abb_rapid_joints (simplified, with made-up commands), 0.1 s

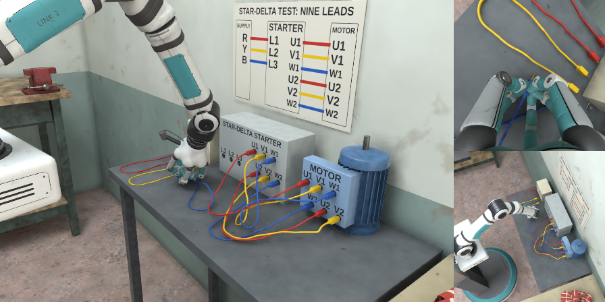R joints -1 54 95 -127 -39 163, 630 137 18, 7 50 -86, 90 -40 -16, 7, tips 0 -12 140, 6 -3 137, 6 8 139, -4 13 141, -11 -9 141. Torso joints 718. Base. Camera -56 -674 493, 69 63 -35, 68 -74 0
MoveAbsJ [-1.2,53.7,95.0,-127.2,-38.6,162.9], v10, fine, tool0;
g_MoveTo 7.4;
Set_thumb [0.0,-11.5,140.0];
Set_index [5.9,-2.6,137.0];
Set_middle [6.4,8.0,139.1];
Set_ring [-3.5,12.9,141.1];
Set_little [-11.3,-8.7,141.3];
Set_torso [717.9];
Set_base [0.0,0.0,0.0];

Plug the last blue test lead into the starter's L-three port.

MoveAbsJ [-1.0,52.7,95.6,-127.7,-38.9,163.4], v40, fine, tool0;
g_MoveTo 0.0;
Set_thumb [0.0,0.7,131.7];
Set_index [-9.1,2.7,124.8];
Set_middle [-5.6,-8.6,123.4];
Set_ring [6.3,-9.1,123.1];
Set_little [11.1,5.1,121.6];
